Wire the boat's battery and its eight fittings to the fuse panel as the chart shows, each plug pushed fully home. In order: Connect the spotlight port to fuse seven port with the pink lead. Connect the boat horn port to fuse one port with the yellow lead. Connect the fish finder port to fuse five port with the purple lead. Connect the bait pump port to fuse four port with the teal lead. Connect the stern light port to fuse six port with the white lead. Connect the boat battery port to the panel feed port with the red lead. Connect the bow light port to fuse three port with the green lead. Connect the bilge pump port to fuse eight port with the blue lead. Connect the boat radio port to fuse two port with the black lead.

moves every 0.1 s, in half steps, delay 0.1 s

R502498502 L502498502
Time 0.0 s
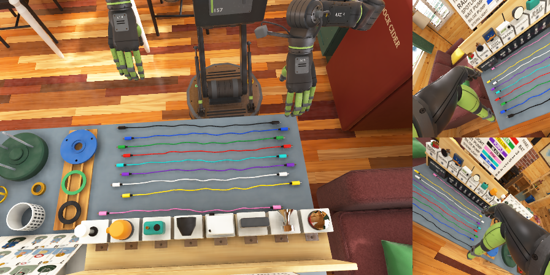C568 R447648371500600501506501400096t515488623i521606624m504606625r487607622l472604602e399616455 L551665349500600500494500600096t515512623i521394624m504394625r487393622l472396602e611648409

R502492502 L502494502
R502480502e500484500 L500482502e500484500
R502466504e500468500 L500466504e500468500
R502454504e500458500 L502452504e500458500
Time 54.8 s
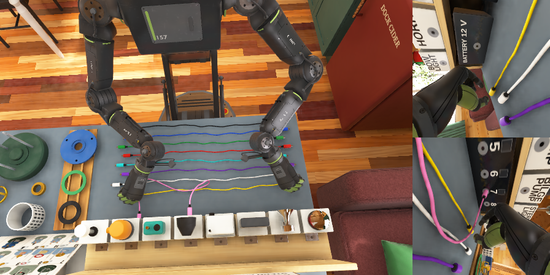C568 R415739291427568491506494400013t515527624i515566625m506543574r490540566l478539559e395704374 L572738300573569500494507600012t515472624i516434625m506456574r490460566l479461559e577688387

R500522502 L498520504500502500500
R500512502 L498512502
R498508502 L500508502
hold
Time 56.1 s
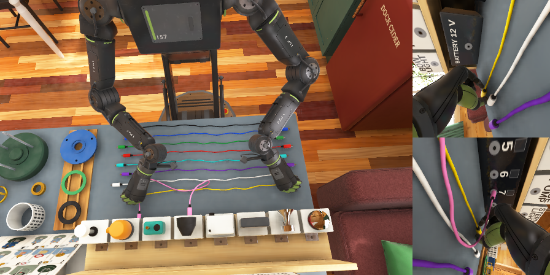C568 R415744291427567491507494400009t512529624i515563626m506543574r490540566l479539560e396705374 L572743300573569499495506600009t513471625i515438626m506456574r490460566l479461559e576690387

Rt503507500i501495500 L500500502498500500500t503496499i501503499
Rt503505499i500496499r500500499 L500500502t503491498i501508497m500500499r500500499l500500499
Rt503509497i501491497m500500498r500501498l501500498 Lt503488497i502513496m500500497r500500497l500500497
Rt504514496i503485495m500500497r500500497 Lt503486496i502514495
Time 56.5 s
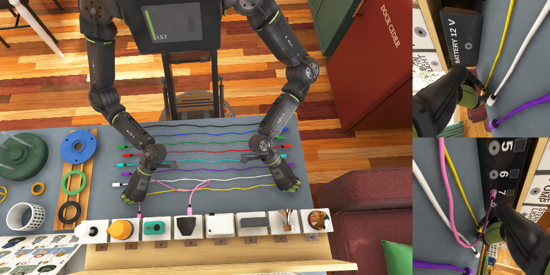C568 R415744291427567491507494400003t512533625i516560626m506543574r490540566l478539560e396705374 L572743300573569499495507600003t513467624i516442625m506456574r490460565l479461559e576690387

Rt504514496m500500497r500500497l501500497 Lm500500497r500500497
Rm500500497r500500497 Lm500500497r500500497l501499498
R498504504t503513496m500500497r500500497l501500497 Lm500500497l501499498
R498502504m500500497r500500497 L498496502m500500497r500500497l501499498
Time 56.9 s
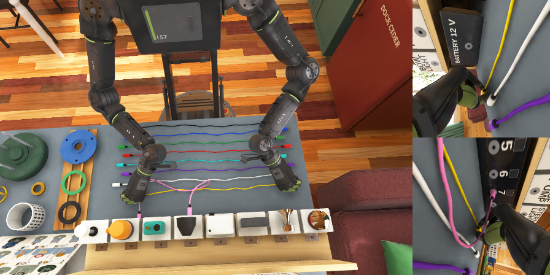C568 R415744291427567491507493400001t514535624i516559626m506544571r491540562l479539557e396705374 L572743300573569499495507600002t513466624i516443625m506456570r490460561l479460555e576690387

R500498504m500500497r500500497l500500498 L498492502m500500497r500500497l500500498
R500490506m500500497r499500497l500500498 L498484504t503489497i502511497m500500497l500500498
R500480512500498500500 L498476510500502500500t502493498i501507498m500500497r500499498l500500498
R499474526500494500500t502509498i501490497m500500497r500501498l500501498 L495474524500508500500t502494498i501506498l500499499
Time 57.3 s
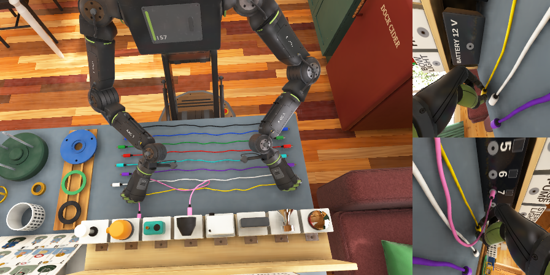C568 R415743291427567491507494400001t514535624i517558626m506544567r490540559l479539554e396705374 L572741300573569499495507600002t513466624i516443626m506456566r490460558l479460553e576690387

R503476544502488500500t502506499i500493498 L495476542500516498500r499498500
R502480564502484500500m500501498r500502500 L494478560502522498500l500500501
R501484582500478500500t502507498m500501500l500501500e442500550 L494484576502528500500t501492498m500500501e558452558
R503488592500474500500t501509497i501491497r499501500e436496556 L493488588502534500500t501491498i501508498
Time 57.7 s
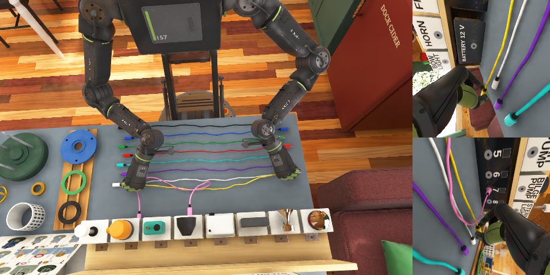C568 R416738302428568484517494402003t515534625i516558626m506544564r490541558l479540552e389706380 L571737310572568489509507599003t514467624i516442625m506456565r490458558l479459553e584685395

R503490596502474502500t501510497i502490497m500500499r499501499e438492558 L493488592502536500500t501490497i501509497m500500499r500499499l500499499
R501490598502474502500t501511496i502488496l500501499e440488558 L493490594502536500500t502489497i502511496m500499498r500499498
R501490598502476500500t501513496i502487495r500501498e442482558 L495490592502534500500t501488497i502512496l500499498
R505490588502476500500t501514496i502486495 L493486582502534498500t501487496i502513495
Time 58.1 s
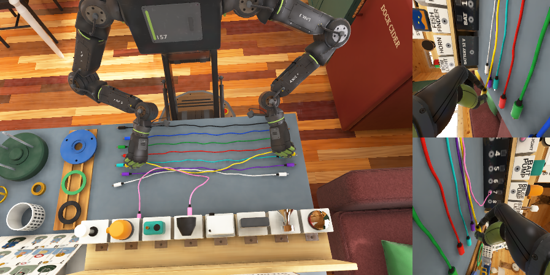C568 R417736323433567470537495407002t515534624i516558626m506545564r490542557l478541552e374704393 L569735330567568471536505593002t514466624i516442625m507455564r490457557l478458552e596670410

R514486572502474502500 L492480566500534498500m500500499
R528482547502472502500m500501499 L491474540502534500500t502487496
R544474515502472502500 L490464512502534500500
R556466488502474500500t501512496i501488496 L487454484502532498500
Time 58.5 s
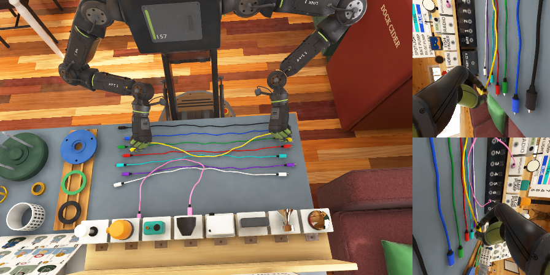C568 R422732336440567457555497417002t514535625i517558626m506545563r490543556l478542551e366700402 L567730341558568455559504581002t513466624i516443625m507455563r490457556l478458551e602653417

R567462466502472500500t500508498i500492498 L485448461502532498500t502489497i502511497
R574458452500472500500t500506498i500493498m500499501r500500501e536508437 L486444448502532500500t502490497i502510497
R576456448502472500500t501507498m500499502l501500501 L488444446502532500500t502489497i502511496
R572456450502472500500t501509498i501491497 L488444448502532500500t502488496i502513495
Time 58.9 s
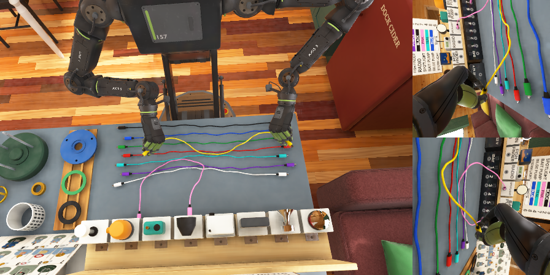C568 R438724328449567446571498430003t513534625i516558626m507545563r490543557l478542551e372702393 L563718332546568443577502564002t513466624i516442626m507455563r490457556l478458551e604642418

R567458456500472500500t502510497i502490496 L488446452502530498500t502487496
R561462462500474500500t502512496i502488496m500500499r500500499l500500499 L485452458500526500500
R555470468502478500500t502514495i502487495 L485462465500522500500
R551478474502482500500 L487470472500518500500i502512496
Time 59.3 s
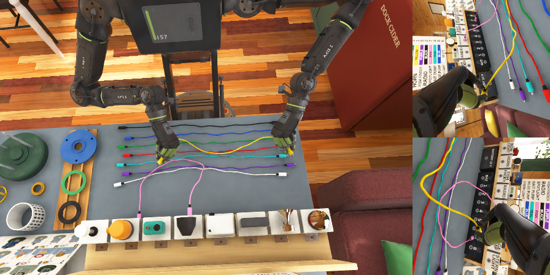C568 R453716318460568438584499445002t514534624i516558626m507544564r490543557l478542551e380701379 L560708321533568435589501547002t513466624i516443626m507455563r490457556l478458551e604639418

R549482478500482498500t501512496i502488496m500501499 L489474474500516500500t501490497i501509497
R563486478500478498500t501508498i501492498 L485474473500518500500t501494498i500506498
R579492477500474500500t501507498i501494498m500500501l500500501e541486455 L479476471502520500500m500500501r500500501l501501501
R589496477502472500500i501493498m500499502r500500501 L475478473502518498500i501506498m500501502
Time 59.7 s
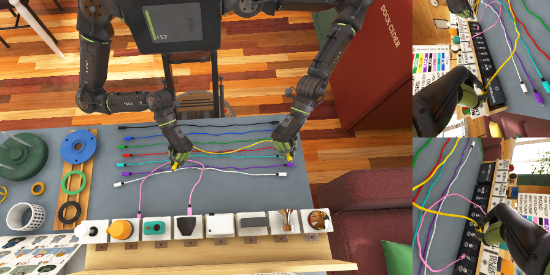C568 R467713312470568433591499459003t513534624i516558626m507545563r490543556l478542551e388700371 L557702315524568431594501535003t513466624i516442626m507455563r490457556l478458551e604642417

R593500479502470500500t502509498i502491497 L473482475500518500500r500501502l501501502
R595504481502470500500t502511497i502490497 L473484477500518500500
R593504481500470500500t502512497i502489496m500500499r500500499 L473484477500516500500
R583510477500472498500t502513496i502487495l501500499 L475490473500516500500
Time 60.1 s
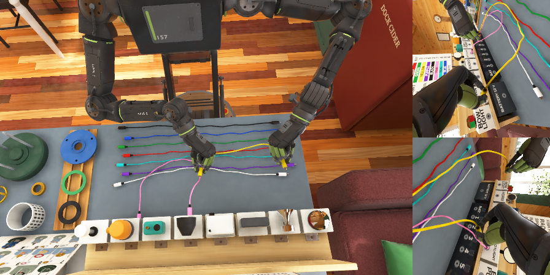C568 R489714306485569429598501480002t513534624i516558626m507544565r490543557l478542552e400696362 L552699308515569429598501522003t513466624i516442626m507456565r490458558l479459553e603650412

R567520470502476498500t502514496i502486495m500501498 L481496467500514498500
R547534462502480498500r500501499l500500499 L485502459500512498500
R529544457500484500500 L491510456500512500500
R514554452500488500500 L496518454500510500500
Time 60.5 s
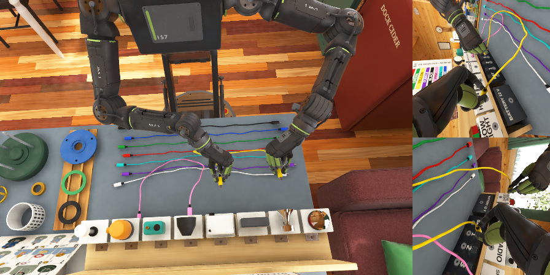C568 R503720299497570428600501497002t513534624i517558626m507545563r490543556l478542551e409692356 L548699300508569428599500512003t513466624i516442626m507456565r490458559l479459553e600659404

R504558450500490498500 L498522450500508500500
R498556450500492498500 L500522450500508500500
R498548452 L501520454500506498500
R497532460500496500500 L499514462500504498500
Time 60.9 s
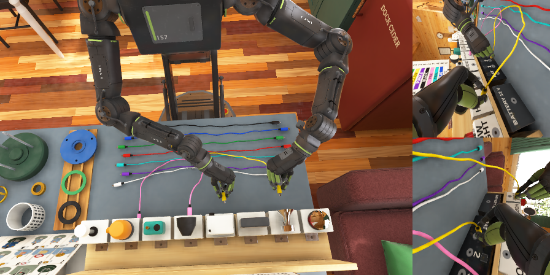C568 R505732287502570428600501503002t513534624i517558626m507545563r490543556l478542551e413690354 L548704288503569428600500505002t513466624i516442626m507456565r490458559l479459553e594668394

R497520470 L499508470
R497508480t503512496i501489496 L499504480
R496504490t503508498i500493498 L498500490
Rt503507498i500494498m500499501r500499501l501500501 L498500498
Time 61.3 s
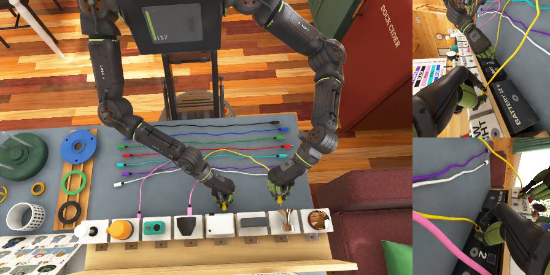C568 R505737281502570429600501505002t513534624i516558626m507545563r490543556l478542551e416687351 L549707282502570428600500503002t513466624i516442626m507456565r490458559l479459553e589672388

Rm500499502 L498498500
Rr500499502l501499502
R498498502m500500502
hold
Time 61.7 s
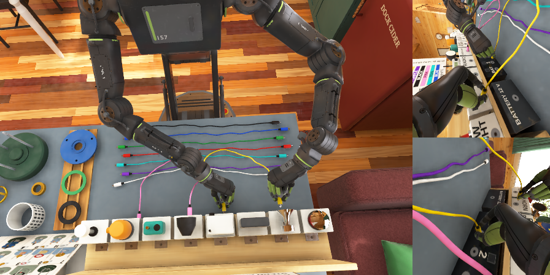C568 R505737281502570429600501505002t514534625i516558626m507544564r490542558l479541552e417687351 L549707281503569428600500504002t513466624i516442626m507456565r490458559l479459553e589672387

hold
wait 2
R502498496500498498500t500509497i501491497m500500501r500500501l500500501 L496500496500498500500t501492498i501508497m500500502
R506498490498496498500t501513496i502487496m499500500r499500500l500501500 L492502490498496500500t502488497i502512496m500500501
R506498490t501514495i502486495m500500499r499501499l500501499 L490502488498496500500t502487496i502513495m500499499r500499498l500499499
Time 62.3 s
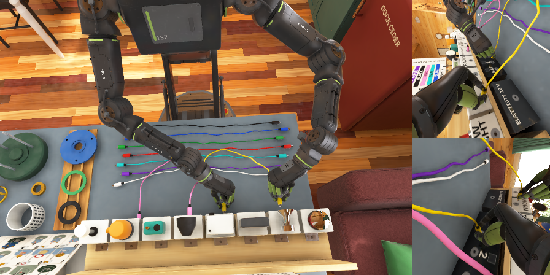C568 R505737280503570429600501505002t514534624i516558626m507544566r490542558l479541553e417686351 L549707281503569428600500504002t513466624i516442625m507456565r490458559l479459553e589673387

R504500492m500500498r500501498 L492500490
R502500492m500501498l500500498 L492500492t502487496m500499498l500499498
R502500494r500500498 L494500494
R500496496 L498498496
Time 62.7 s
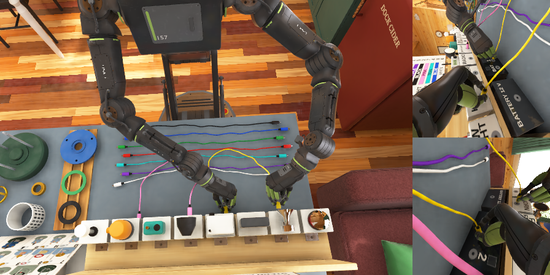C568 R507738277504570428600501507002t514534624i516558626m507545564r490543557l478541552e420685349 L547708278504569428600500506002t513466624i516443625m507455564r490457557l478458552e587674385

R496496496t502516495i503486495m500500499 L500496496m500500499r500499499
R496496496t501518494i503483493 Lt502485495i502514495
Rt501521493i503480492 Lt502483494i503517494
Rt502524491i504478490 Lt503480493i504519492
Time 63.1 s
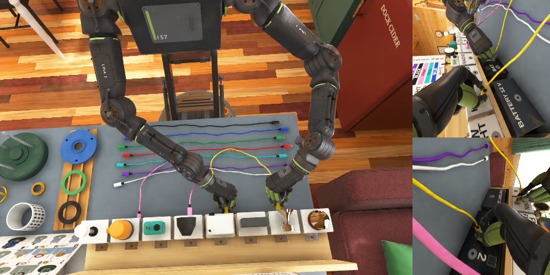C568 R507737277504570428600501507002t514534624i517557626m506545563r490543556l478541551e421684349 L547708278504569428600500506002t513466624i516443625m507455563r490457556l478458551e586674384

Rt502526489i505475488 Lt503477491i504522490
Rt503529488i506473487l500501500 L498496498t504475490i503524488
Lt504472488i500526487
Rt502528488i505473487 Lt506473488
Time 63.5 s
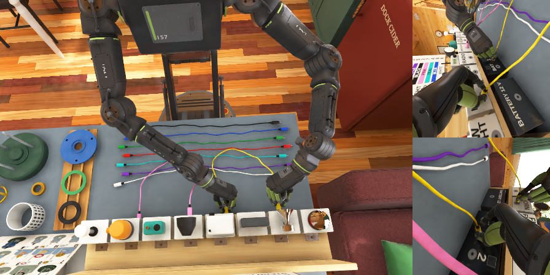C568 R507737277504570428600501507001t514535624i516557625m506545563r490543556l478541551e421684349 L548708277504569428600500506001t512465624i518444625m507455563r490457556l478458551e586674384

hold
hold
L496498498
L494498498
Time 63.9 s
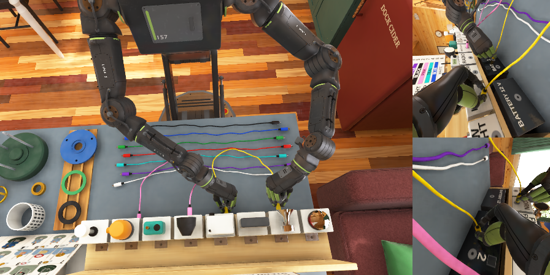C568 R507737277504570428600501507001t514535624i517557625m506545563r490543556l478542551e421684349 L547708277504569428600500506001t512465624i517444625m507455563r490457556l478458551e586674384

L492500498
hold
hold
hold
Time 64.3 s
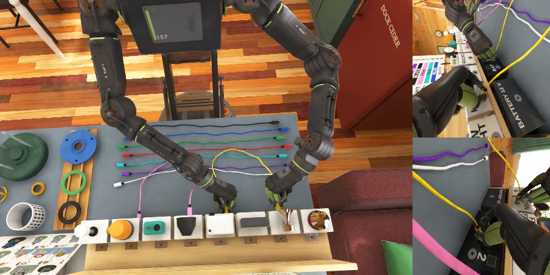C568 R507737277504570428600501507001t514535624i517557625m506545563r490543556l478542551e421684349 L547709277504569428600500506001t513465624i517443625m507455563r490457556l478458551e586674383

hold
R498498498t503529487i505472486 L496496498t505472488i504528486
R496500496t503530486i505471485 L496496496t506471487i505528485
R496500494 L498496494i505529485
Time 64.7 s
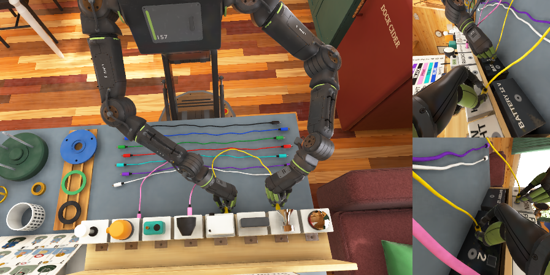C568 R507737277504570428600501507001t514535624i517557625m506545563r490543556l478542551e421684349 L547708277504569428600500506001t514465624i517443625m507455563r490457556l478458551e586674383

R494498492i506470485 L498496492
R494498488 L500496490
R494500486 L502498488
R494498486 L502498488
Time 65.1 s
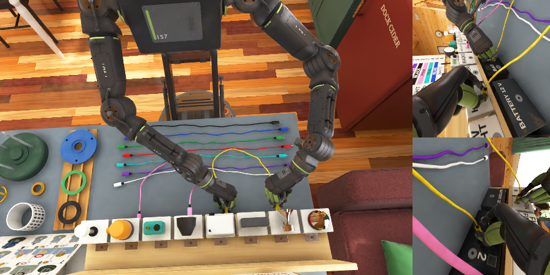C568 R507737276505570428600500507001t514536624i516557626m506545563r490543556l478542551e421683348 L547708277504569428600500506001t516465624i516443625m507455563r490457556l478458551e585674382

R493498484 L502498486
R491500482 L505498484t502471487
R491500480 L505498482
R491500478t501529487i506470484 L505498480
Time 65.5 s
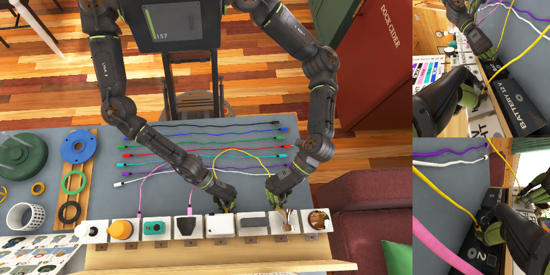C568 R507737276505570429600500507001t515536624i516558626m506545563r490543556l478542551e422682348 L547708276504569428600500505001t516465624i516443625m507455563r490457556l478458551e584674381

R491502478 L505498480
hold
Rt504530487i506470485
hold
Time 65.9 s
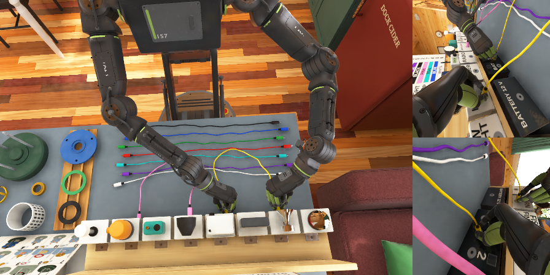C568 R507737275505570429600500507001t515536624i516558625m506545563r490543556l478542551e422681348 L547708275504569428600500505001t516465624i516443625m507455563r490457556l478458551e584674380

Lt500471487
hold
R492502490 L500498492
R496502496 L500498496
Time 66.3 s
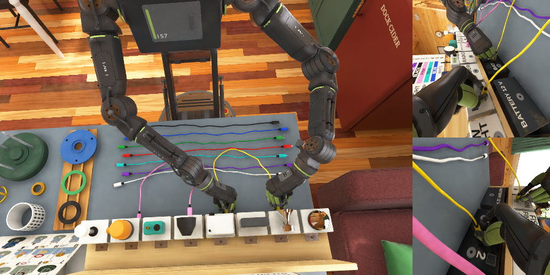C568 R507737274505570428600500507000t517536624i516557625m506545563r490543556l478542551e422681347 L547708275504569428600500505001t516465624i516443625m507455563r490457556l478458551e584674380

R498502498 L498496498
R498502500t501523491i505477490 L498496500t500478492i504523490e506492502
Rt500508497i501492497 L498496500t500492498i501508498
Rt500499500i500501500 Lt500501500i499499500
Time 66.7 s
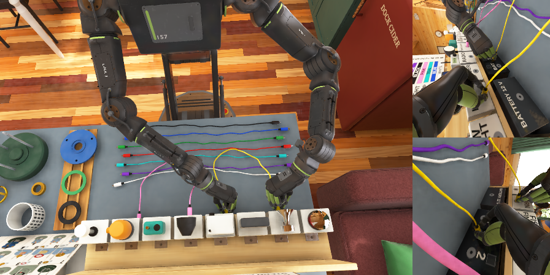C568 R507737275505569428600500507001t516535624i516557625m506545563r490543556l478542551e422682348 L547708275504569428600500506002t515465624i517443625m507455563r490457556l478458551e585674381

Rt500497500i499503500 Lt500503500i498497500
Rt500496500i499505500 Lt500504499i499495499
Rt499494500i499508500m500498503r500498504l501498503 Lt500506500i499492500m500502503r500502503l500502504
Rm500499503r500499504l501497505 Lt500504500i499493500m500501503r500501503l500501503
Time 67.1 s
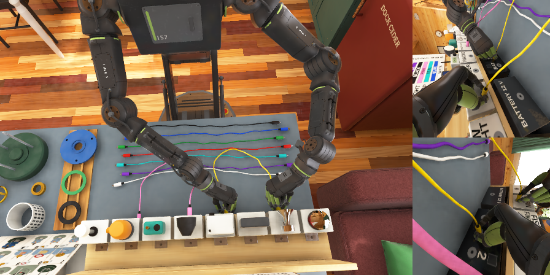C568 R507738274504570428600501507007t516531624i515562626m506545563r490543556l478542551e422682348 L547708274504569428600500506007t515469624i515439625m507455563r490457556l478458551e585673381

Rt499497500i500503500m500499507r500498507l500499503 Li500496500m500501507r500502506l501502506
R498496506m500500504l501499505 Lm500500504r500501503l500500503
R498494506r500500504 L498496506i500501500l500500503
R498492510m500500502r500500502l501499504 L498492510m499500502r500500502l500500502
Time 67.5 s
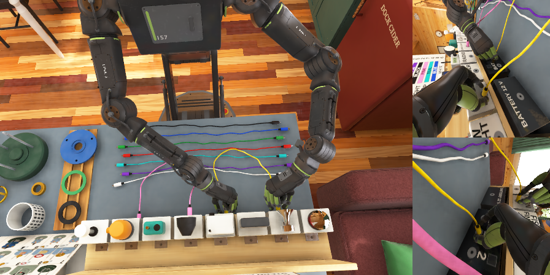C568 R507737274504569428600501507013t515527624i515567626m507544569r490540563l478539556e422682348 L547708275504569428600500506013t515472624i515434625m507456569r490459562l478460557e585673382

R497488516t500501500r500500502 L497488516500498500500
R497482524500502500500m500500502 L497484522500496500500m500500502
R495472536500508500500m500500502r500500501 L499480534500490500500m500500502r500500502l501500501
R493460546500512500500m500500502 L501476544500484500500m500500502
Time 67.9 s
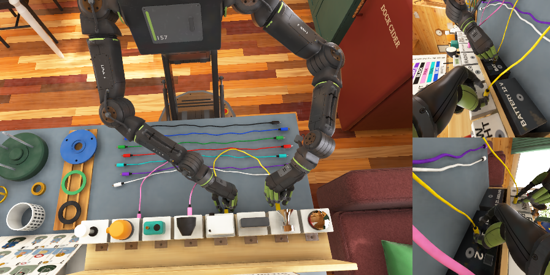C568 R507735278503570428600501505012t515528624i515566626m507543571r490540565l479539559e419684349 L547705279506569428600500509012t515473624i515434625m506457571r490459563l478460558e588672384

R490448552500518500500m500500502 L502472552498476500500m500500502r500500502
R490442558498522498500m500500502 L502470560498470500500m500500502r500501501l500501501
R486440560498524500500 L502468562498466500500m500500502r500501501
R484438560498526500500 L502468562498466502500
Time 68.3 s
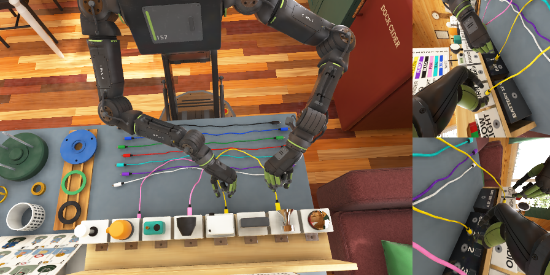C568 R504724290494569428600500491012t515528624i515566626m507543573r490540566l479539559e415691354 L549700291520568430596500528012t515473624i515434625m506457573r490460566l479461560e595666395

R474444555498528500500e502516514 L504474556498466502500
R462454553500530500500 L506478550498468502500
R447466544500532500500 L509484544500470500500
R433474538498534500500 L511490540500472500500
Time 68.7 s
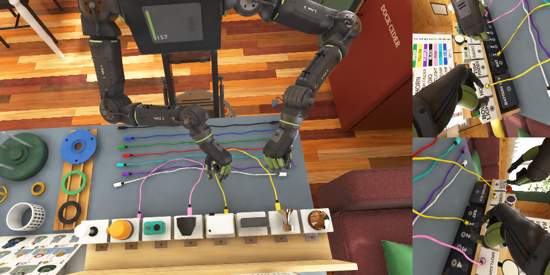C568 R497712301479569430595499470012t515528624i515566626m507543574r490540566l479539559e413695358 L550695303535568435587502550012t515473624i515434625m506457574r490460566l479461560e599662404

R421482533498534500500 L513494536498474500500
R417486529498536500500 L515496533498476500500
R413492527500536502500 L517502531500476500500
R413496523500536502500 L515510527500474502500
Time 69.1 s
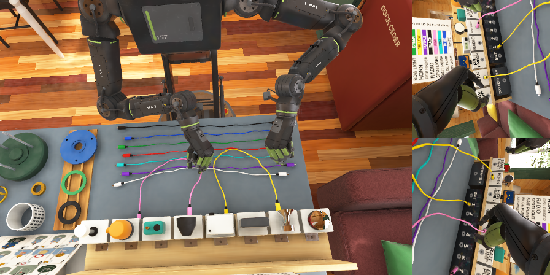C568 R479708308462568437584497446012t515528624i515566626m507543574r490540566l479539559e408700364 L554694310547567443575503566012t515473624i515434625m506457574r490460566l479461560e600660409

R411502517500536500500 L515518521498474502500
R410510511500536500500e463508521 L517526517498472500500
R408518507500536502500 L518534513500470500500
R406522503498536502500 L518540509500472500500
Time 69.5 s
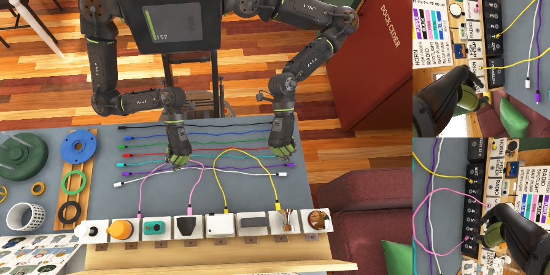C568 R459709312447568449567497426012t515528624i515566626m507543574r490540566l479539559e401702369 L559699315557568453560505580012t515473624i515434625m506457574r490460566l479461560e599663411

R408522503498536500500 L518542507500472500500
R410522503500536500500 L516540509500470500500
R410524501500536500500 L516538509498470500500
R412524501498536500500e465498521 L516538507498472500500
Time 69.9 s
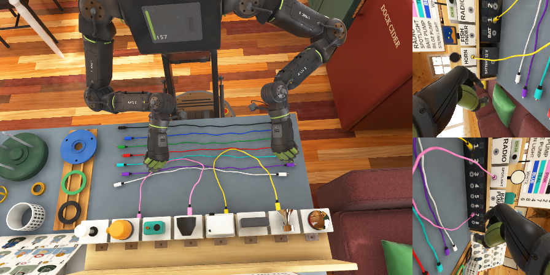C568 R439714312435568465544496410012t515528624i515566626m507543574r490540566l479539559e392704375 L563709317565568467541505591012t515473624i515434625m506457574r490460566l479461560e595673410

R416528501498534500500 L516542505500472500500
R420532499498532500500 L514546502500470500500
R432542498498528500500 L512552500498468500500
R444550496498524500500 L510554500498470500500
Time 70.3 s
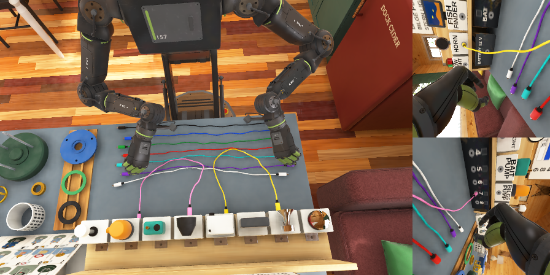C568 R420722313429568481520494402012t515528624i515566626m507543574r490540566l479539559e385704380 L568719318571569482519506598012t515473624i515434625m506457574r490460566l479461560e589684409

R456552497500520500500 L506554498498474500500
R468550497500516500500 L504548496498476498500
R482536497498510500500 L502534498500482498500
R488522500 L502520500500490500500
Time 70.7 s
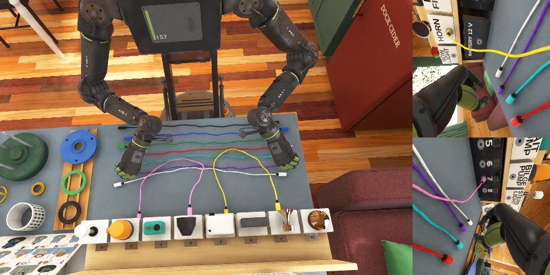C568 R412733312427567491506494400012t515528624i515566626m507543574r490540566l479539559e384705385 L569731318573568496499507600012t515473624i515434625m506457574r490460566l479461560e579694406

R494510502500502500500 L500508500
L498502502500498500500
hold
hold
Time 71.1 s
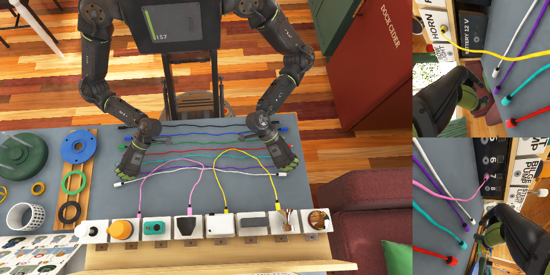C568 R411735312426567492505494400012t515528624i515566626m507543574r490540566l479539559e384706385 L569733317573568498496507600012t515473624i515434625m506457574r490460566l479461560e577696405

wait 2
R502508502 L498508502
R504520502 L498518502500502500500
R504530500 L498528502
R502534500e502502502 L498534502498502500500
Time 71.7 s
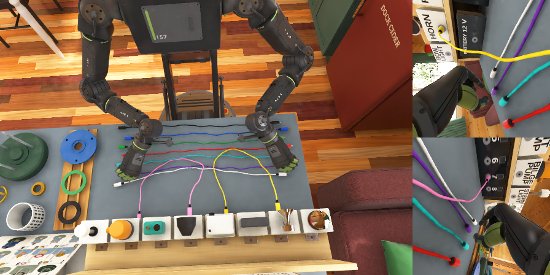C568 R411737312426567492505494400012t515528624i515566626m507543574r490540566l479539559e385706386 L569736317573568498496506600012t515473624i515434625m506457574r490460566l479461560e576697406

R502530502 L498530502
R500522502 L498520502
R500514502500498498500 L498514502
R498510502 L498508502
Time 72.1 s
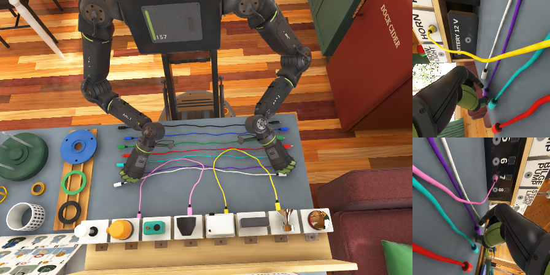C568 R412744312426567492505494400012t514528624i515566626m507543574r490540566l479539559e386707386 L569742317573568497497507600012t515473624i515434625m506457574r490460566l479461560e575698407

hold
R496506502500500500500t505499501 Lt502500501
Ri500499500 L500502500t503500501
Rt506499501
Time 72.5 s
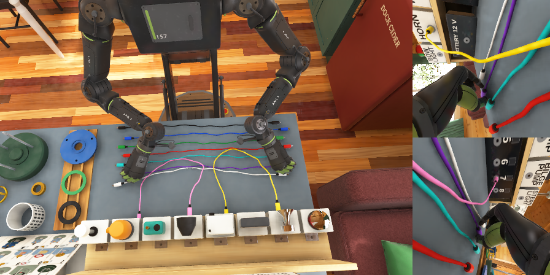C568 R412744312427567491506493400011t511529624i515566626m507543574r490540566l479539559e386707386 L569743317573568497497507600011t513472624i515434625m506457574r490460566l479461560e574699407

Rt507499501 Lt504500501
hold
Rt508498500 L502500502t505500501
R496504502t506505500i500494500 L502498502t504494500i501505500
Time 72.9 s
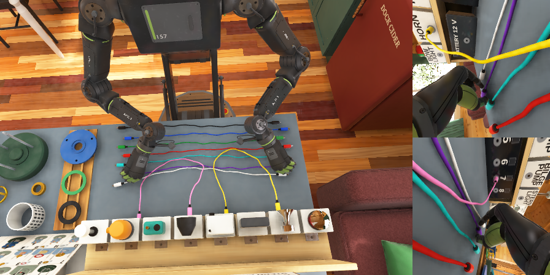C568 R412744312427567491506493400011t512529624i515566626m507543574r490540566l479539559e386707386 L569743317573568497497507600011t513472625i515434625m506457574r490460566l479461560e574699406

Rt504505500 Lt502493500i500505500
Ri500494500 Lt501492499i500505500
Rt503506500i501494500 Li500505500
R496504502t503506500 Lt502495499i501504499l500500499
